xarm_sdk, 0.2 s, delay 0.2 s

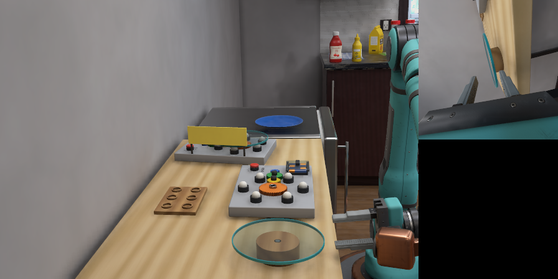R 197 592 917, 98 17 -11, -10 -2 -99, 48. Camera 142 1534 1392, 31 -91 -28, -95 -31 -6
arm.set_servo_cartesian([196.7, 592.3, 917.5, -96.1, -0.1, -80.0])
arm.set_gripper_position(374)

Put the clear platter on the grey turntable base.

arm.set_servo_cartesian([224.4, 598.3, 914.7, -96.1, 0.0, -80.0])
